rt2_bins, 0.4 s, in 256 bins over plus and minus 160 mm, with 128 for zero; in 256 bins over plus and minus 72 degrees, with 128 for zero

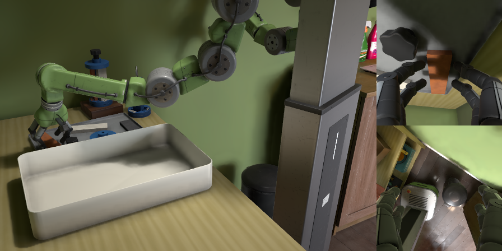R 458 -249 147, 7 11 -99, 23 -97 -9, 126, tips 18 -74 147, 18 74 147, -18 74 147, -18 -74 147. L 532 550 33, 40 -4 -91, 8 100 0, 46, tips 18 31 146, 18 -31 146, -18 -30 146, -18 31 147. Base. Camera -529 1033 580, 62 -66 -42, -73 -68 0

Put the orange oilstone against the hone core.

0 128 128 128 128 128 128 0 128 128 128 128 128 128 128 128 128 128 128 128 128 128 123 128 128 128 166 128 127 128 128 130 128 128 129 128 128 125 128 128 128 128
